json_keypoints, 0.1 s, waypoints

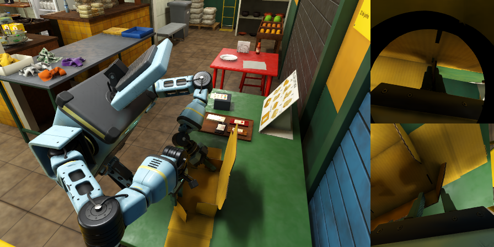R 437 -143 65, 6 -5 -100, -13 -99 4, 38. L 528 105 30, 78 4 -62, -4 100 1, 4. Base. Camera 643 -661 810, -26 78 -57, 94 33 1
{"right": {"points": [430.6, -137.2, 185.0, 441.1, -113.8, 64.2, 433.5, -171.4, 66.4]}, "left": {"points": [434.0, 100.7, 104.7, 527.7, 117.4, 30.5, 528.6, 93.2, 30.2]}, "base": [0.0, 0.0, 0.000]}

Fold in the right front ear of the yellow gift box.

{"right": {"points": [414.4, -121.5, 160.6, 445.4, -97.2, 44.3, 445.8, -148.8, 45.1]}, "left": {"points": [432.4, 95.6, 103.3, 525.1, 105.3, 27.1, 525.0, 85.3, 27.0]}, "base": [0.5, -0.4, 0.001]}
